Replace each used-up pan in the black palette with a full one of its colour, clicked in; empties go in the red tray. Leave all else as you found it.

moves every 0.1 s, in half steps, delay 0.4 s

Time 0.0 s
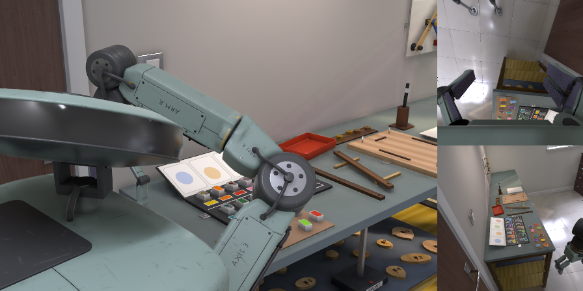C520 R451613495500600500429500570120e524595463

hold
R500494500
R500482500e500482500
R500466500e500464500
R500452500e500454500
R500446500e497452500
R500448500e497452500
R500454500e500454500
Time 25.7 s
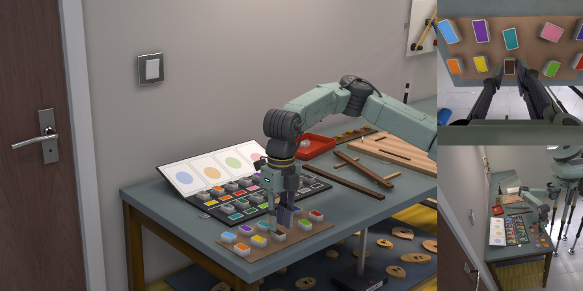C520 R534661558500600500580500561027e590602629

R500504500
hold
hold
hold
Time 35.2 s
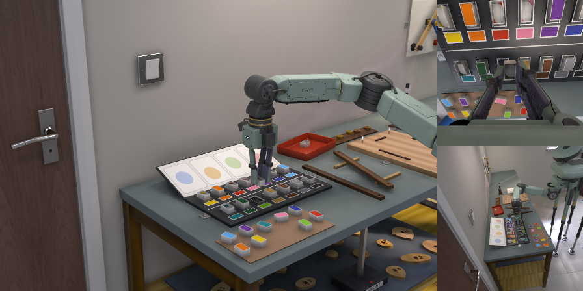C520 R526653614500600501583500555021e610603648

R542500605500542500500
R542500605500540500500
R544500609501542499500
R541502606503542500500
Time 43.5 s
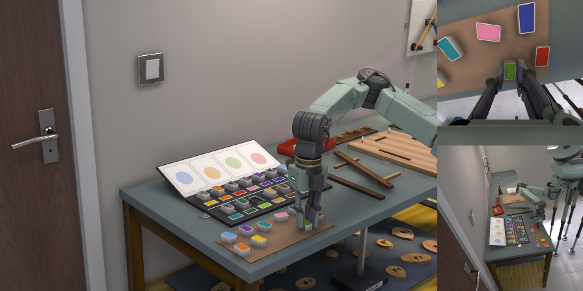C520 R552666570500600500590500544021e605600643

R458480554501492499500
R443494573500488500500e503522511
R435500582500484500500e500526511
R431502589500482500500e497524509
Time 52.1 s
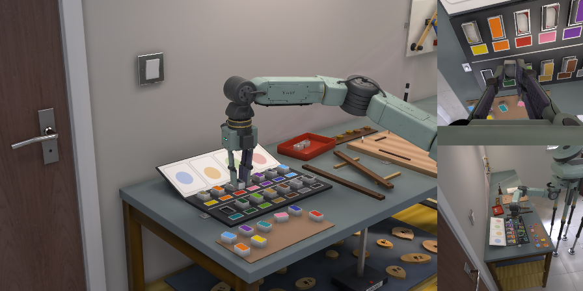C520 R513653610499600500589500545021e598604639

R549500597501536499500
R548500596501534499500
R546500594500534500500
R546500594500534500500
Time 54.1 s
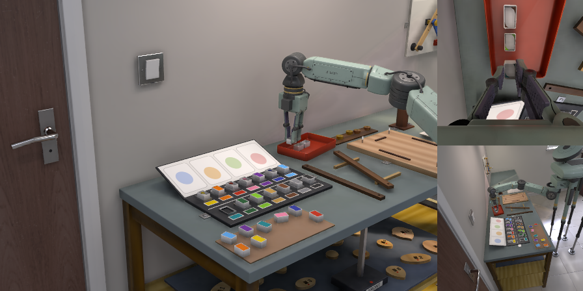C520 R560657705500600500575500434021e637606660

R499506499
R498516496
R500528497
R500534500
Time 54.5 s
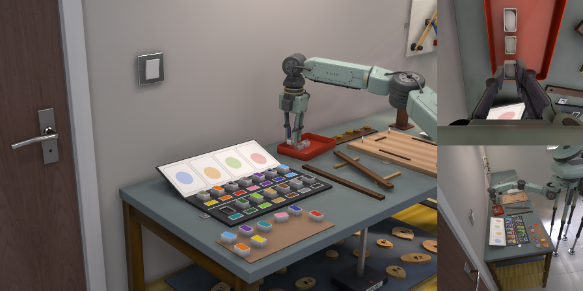C520 R560657706500600500574500433021e637606660

R500530500
R500522500
R500512500
R500506500500500500510
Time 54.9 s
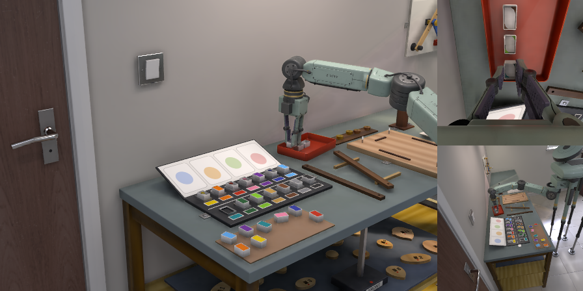C520 R560660705500600500574500433021e638608661

R500502500500500500506
hold
hold
hold
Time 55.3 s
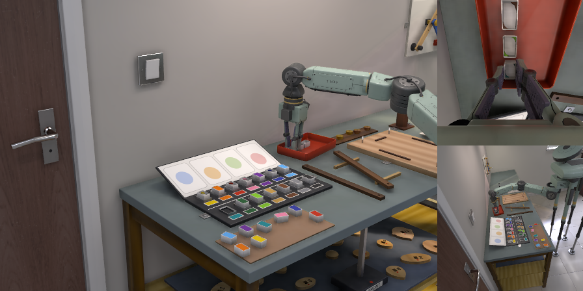C520 R560666706500600500574500433021e639610662

hold
R500486500
R499472499
R497458494500498500500
R497452486500496500500
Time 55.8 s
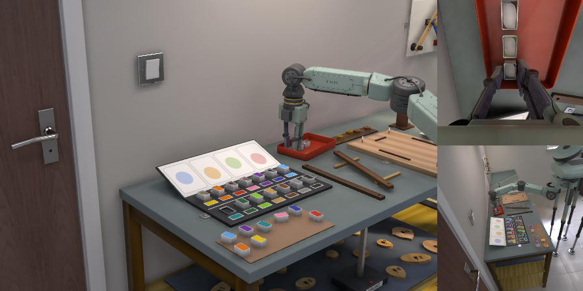C520 R560666706500600500574500433027e639610662

R492464465500490500500
R486484441500482500500e514494502
R480496416500474500500
R476500399499468499500
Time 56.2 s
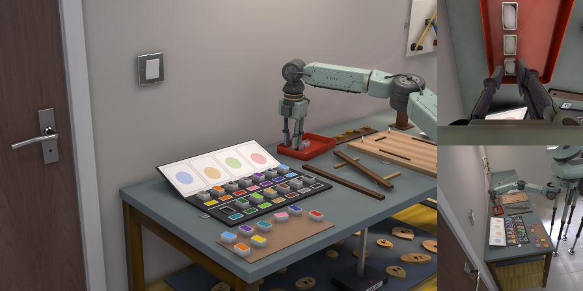C520 R560661705500600500575500434027e638608661

R473500391499462499500
R473500393497462500500
R473500393497462500500
R473500391500462500500
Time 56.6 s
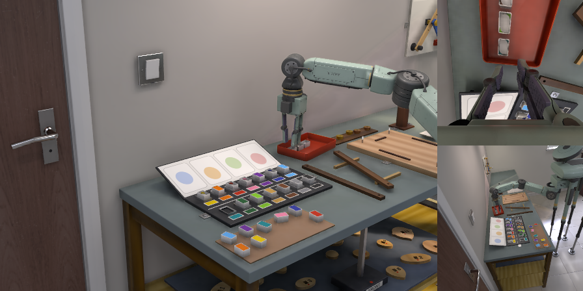C520 R557656694500600501582500443027e641605661

R475500392500462500500
R475500395497462500500
R473500393497462500500
R473500391499462499500
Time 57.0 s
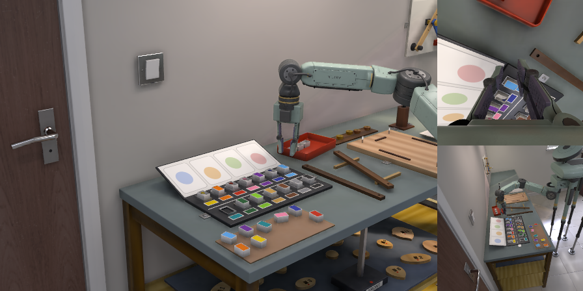C520 R551656670500600500595500468027e640604660

R473500391500462500500
R475500395500464500500
R475500395497464500500
R475500395497462500500
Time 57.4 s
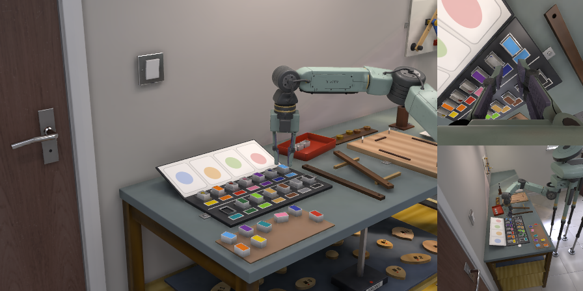C520 R546656647500600500600500496027e635602659

R475500389500462500500
R475500389500462500500
R473500393499462501500e435508464
R473500393497462500500e433512460
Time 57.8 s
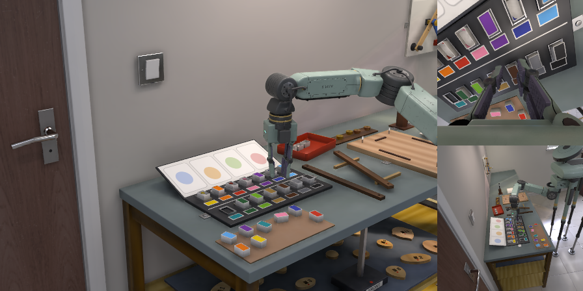C520 R540656624500600501597500524027e624602655

R473500391499462499500
R475500395500464500500
R476504399499466501500
R478510412499472501500
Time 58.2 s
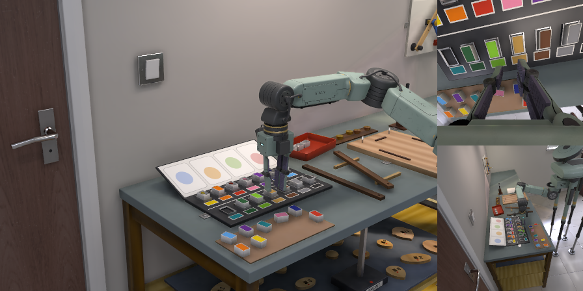C520 R534656601500600501587500550027e611602648

R483516436499480501500
R490518461500488500500
R497512483
hold
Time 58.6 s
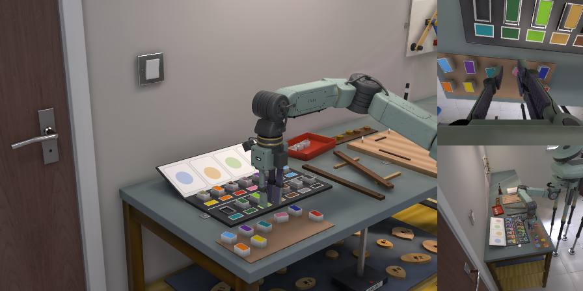C520 R529656578501600500570499571027e597603637

R500500500499500501500
hold
R500502500
R499512499
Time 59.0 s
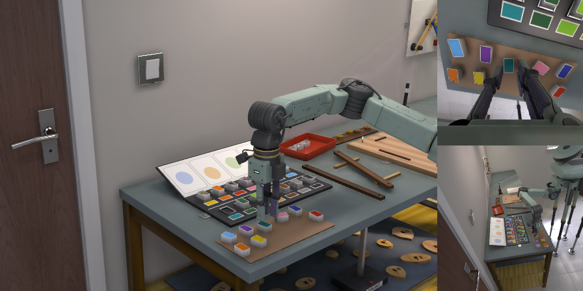C520 R527659569501600501562499578027e591604631

R496520499
R497524500
R500524500
R500518500
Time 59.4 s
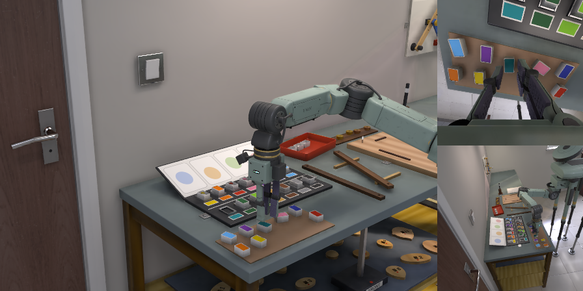C520 R527659568500600500562500578027e591605632

R500510500500500500484
R500506500
R500504500
hold
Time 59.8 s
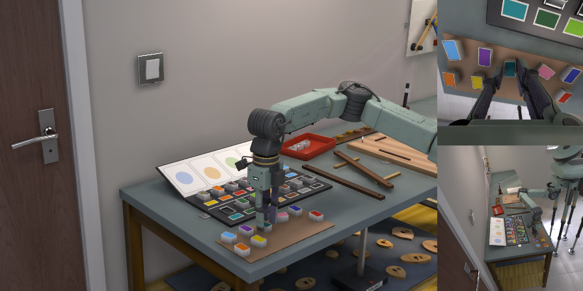C520 R526664568500600500562500578027e590607632

hold
R500490500
R500476500
R496456504500502500500
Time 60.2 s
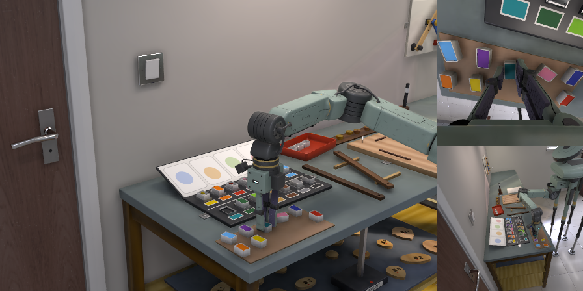C520 R526665568500600500562500578021e590607632

R489446512500504500500
R473458527500508500500
R455480543500512500500
R437494562500516500500
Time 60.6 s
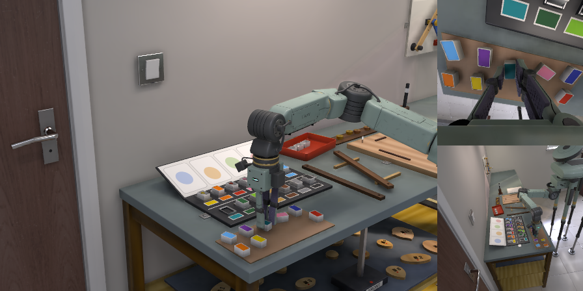C520 R526663568500600500562500578021e590606632

R428498572501520501500
R432500568501520501500
R440504559501516501500
R459516541501512501500
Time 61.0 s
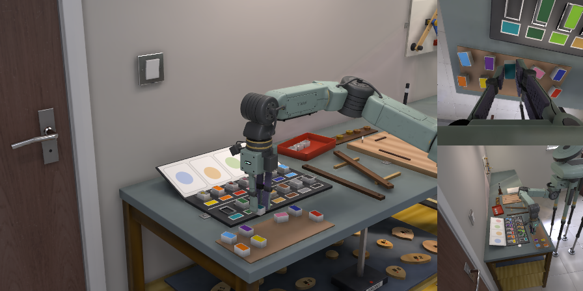C520 R521655574500600500567500575021e591603630

R475526524
R489528509501502501500
R497522503
hold
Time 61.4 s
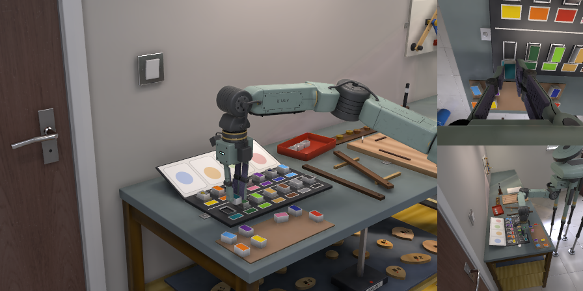C520 R507655588501600500576500565021e587605627

hold
R501500499
hold
R500502500
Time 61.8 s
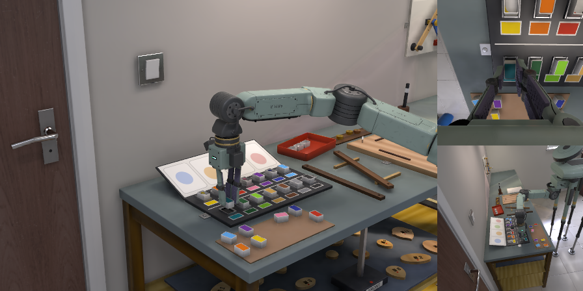C520 R503660591500600500578500563021e586607626

R499510501
R499518501
R500518500
R500514500
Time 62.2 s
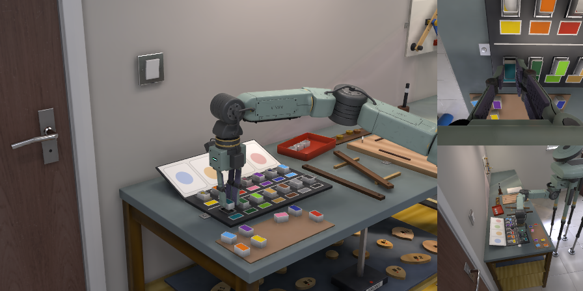C520 R504660591500600500578500563021e586607627

hold
hold
R500504500500500500510
R500504500500500500506
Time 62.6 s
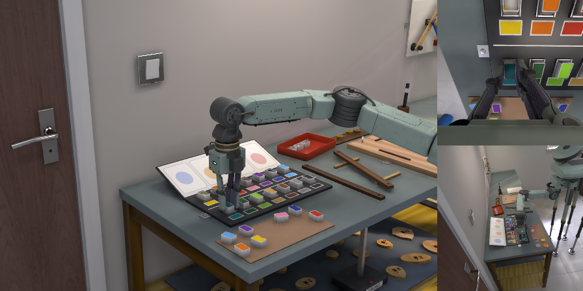C520 R503663591500600500578500563021e586609627

hold
hold
R500492500
R500480500
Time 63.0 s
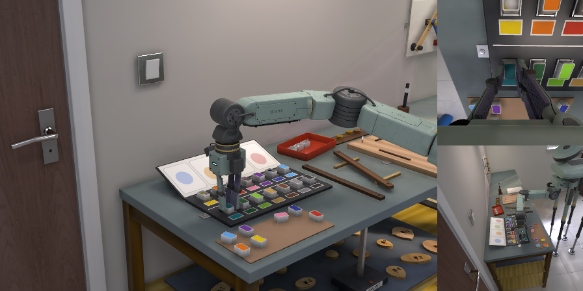C520 R503664591500600500578500563023e586609627

R500478500
R500486500
hold
hold
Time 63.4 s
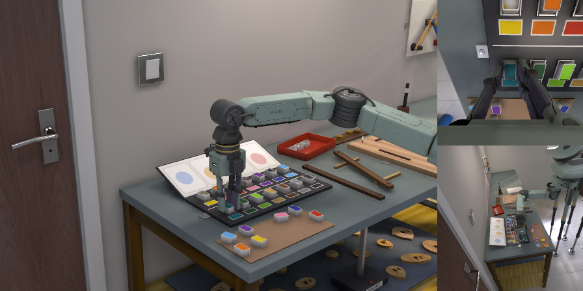C520 R503664591500600500578500563027e586609627

R500500500500500500485
hold
hold
hold
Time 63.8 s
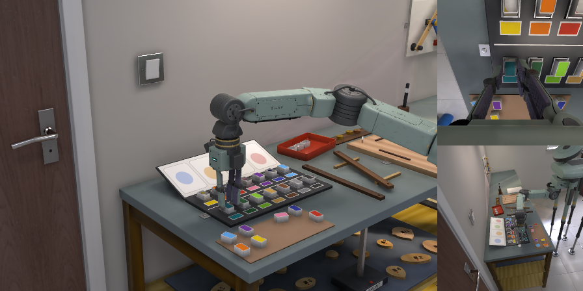C520 R503661591500600500578500563027e586608627

hold
hold
R500502500
R500508500
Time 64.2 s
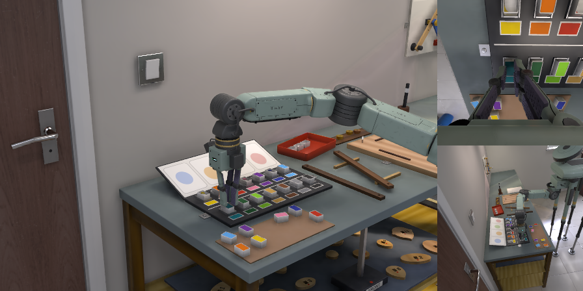C520 R503661591500600500578500563012e586608627

R500516500
R500530500
R500544500
R500546500
hold
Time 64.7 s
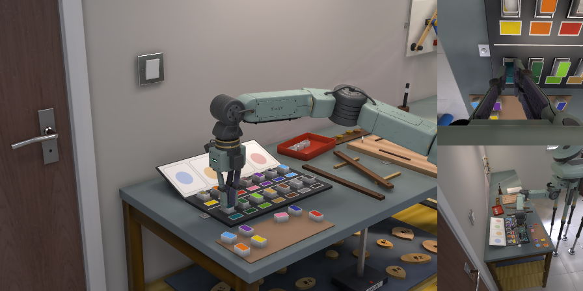C520 R503662591500600500578500563012e586608627

hold
R500532500
R500518500
R499496501
R495474506499500499515
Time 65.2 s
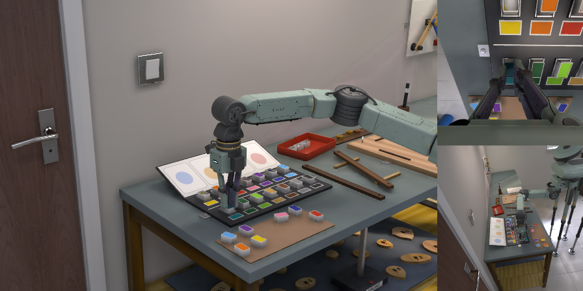C520 R503662591499600500578501563012e586609627

R484464520
R470474538
R454492558
R442500569
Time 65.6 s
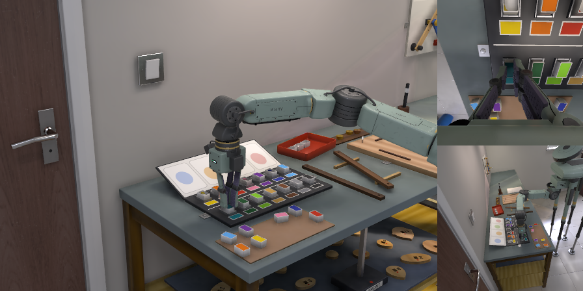C520 R503661591500600500578500563012e586608627

R443502567
R454506556
R472516536
R484528520
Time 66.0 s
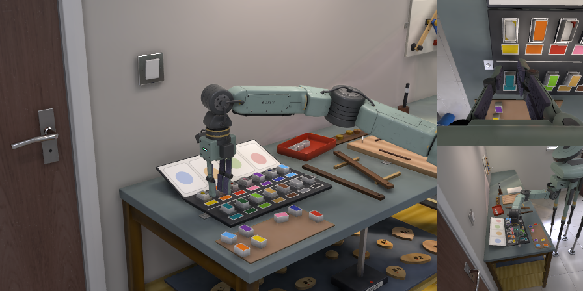C520 R496657601501600499578500563027e583607623

R492530509
R497524500
R500514500
R500510500501500501484
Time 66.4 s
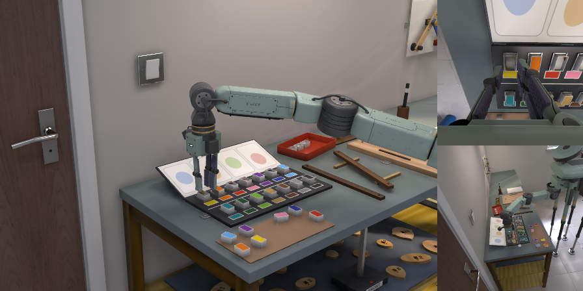C520 R488659611501600499578500563027e577611612

R500506500
R500504500
hold
hold
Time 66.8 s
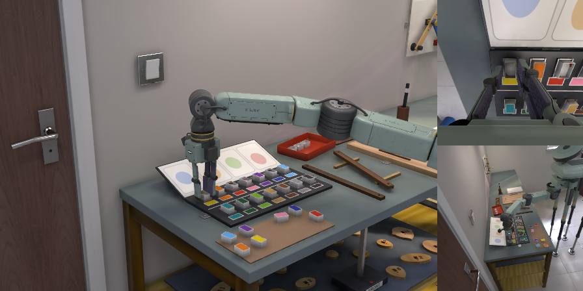C520 R487663611500600500578500563027e577613613

hold
hold
R499490499
R499478499
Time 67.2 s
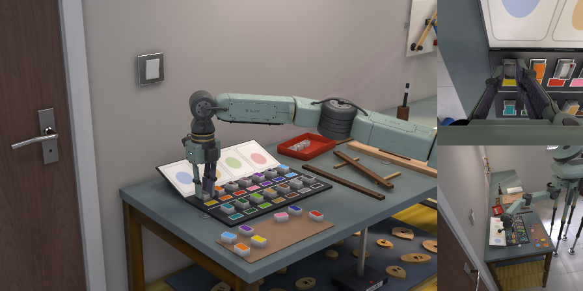C520 R487664611500600500578500563021e577613614

R500460500
R501444501
R512458511500504500500
R522472526499508499500
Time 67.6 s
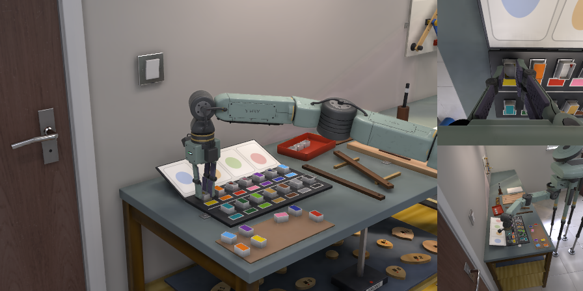C520 R487664611500600500578500563021e577613613

R543482548499514499500
R560492564500518500500
R571500577500524500500
R575500583499530499500
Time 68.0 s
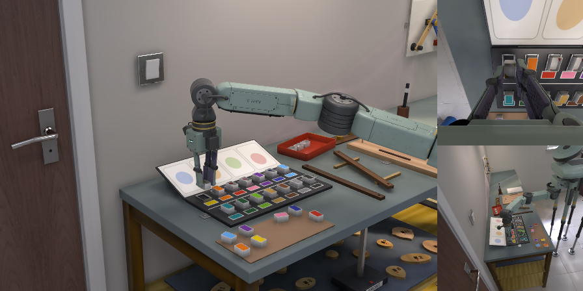C520 R488655613500600500579500561021e577609612

R578500586499532499500
R578500586499532499500e575502572
R577500582499532499500e574498561
R577502585500534497500e574496552
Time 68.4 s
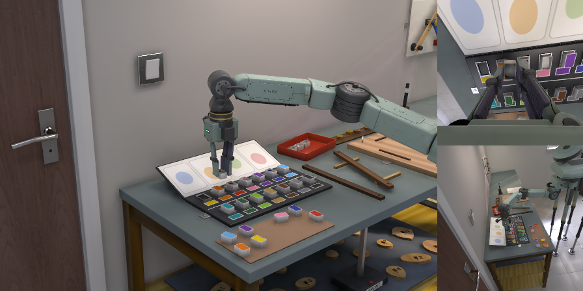C520 R501653627499600500587500549021e589606630

R577500585501534499500
R578500583500532500500
R577500582499532499500
R577500585499532499500
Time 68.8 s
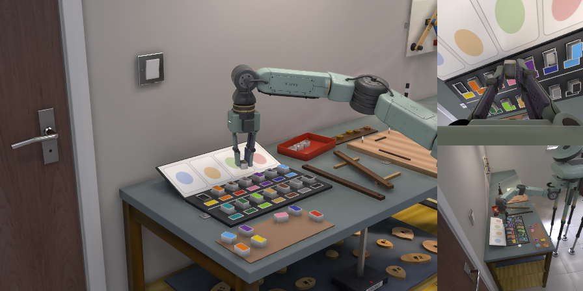C520 R518653645500600500596500526021e606605645

R575502583500532500500
R577500585501532499500
R577500582500532497500
R575500583500532500500
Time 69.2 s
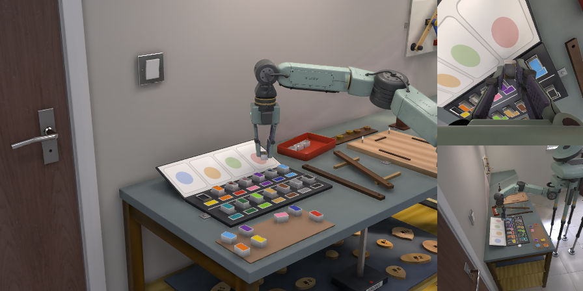C520 R535653663500600500600500502021e622604655

R577500585500532500500
R577500582501532499500
R575500581501532499500
R575500583500532500500
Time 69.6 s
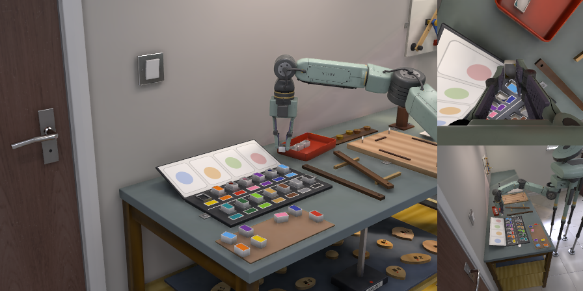C520 R551653681500600500598500478021e636603659

R577500585500532500500
R575502583501530499500
R571506577501526499500
R565512571500522500500
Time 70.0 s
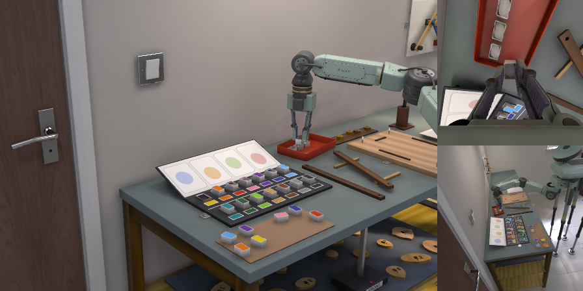C520 R567653699500600500590500455021e648603661

R547518552500514500500
R528522531501508499500
R512514514
R503504503
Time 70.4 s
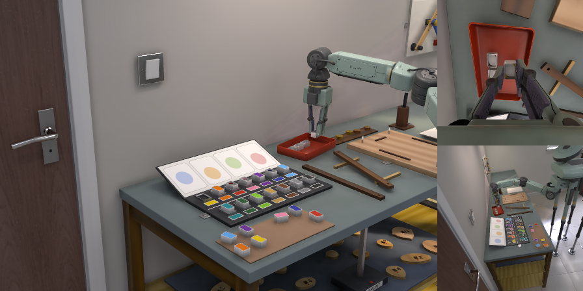C520 R583654716500600499578500438021e654604662

hold
hold
R500506500
R500514500500502500500
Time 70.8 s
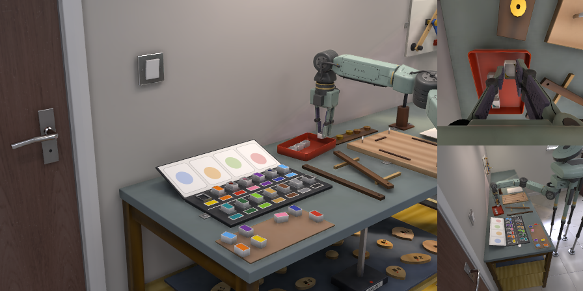C520 R589658722501600500575499434021e656607663

R500528500
R500534500
R500530500
R500522500
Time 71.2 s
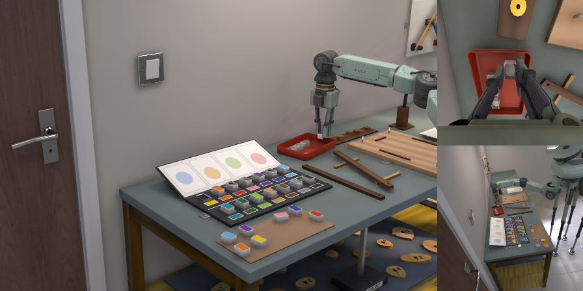C520 R589658722501600500575500434021e656607663

R500512500
R500506500500500500510
R500502500500500500506
hold
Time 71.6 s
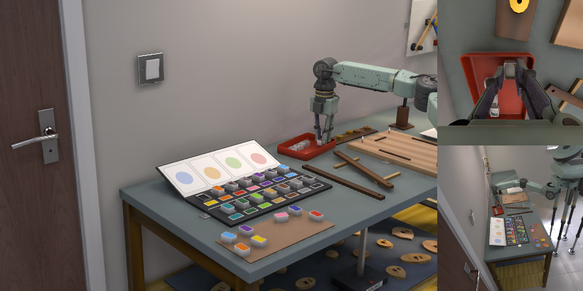C520 R589665722501600500574499433021e657609663

hold
hold
hold
R500486500
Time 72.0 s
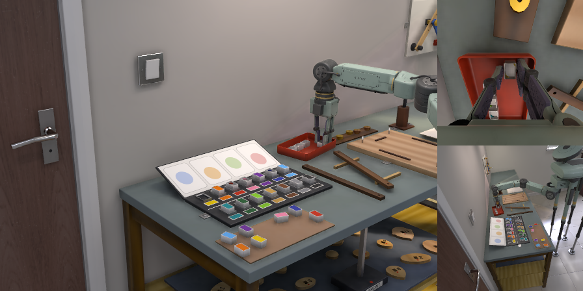C520 R589666722501600500574499433027e657610664

R500472500
R498456493500498500500
R494452483500496500500
R484466461500494500500
R475484436500490500500
